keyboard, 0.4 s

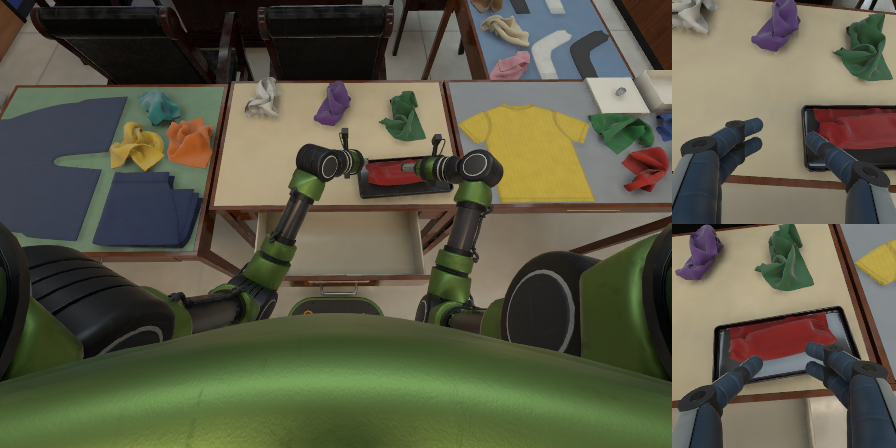R 251 701 459, 0 82 57, 100 0 0, 46, tips 0 -32 146, 12 31 147, -12 31 146. L 30 700 478, 0 82 57, 100 1 0, 46, tips 0 32 146, 12 -31 147, -12 -31 147. Base. Head 0 69. Camera 1639, 0 93 36, 100 0 0

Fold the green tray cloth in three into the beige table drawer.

B 64 -37 0.0
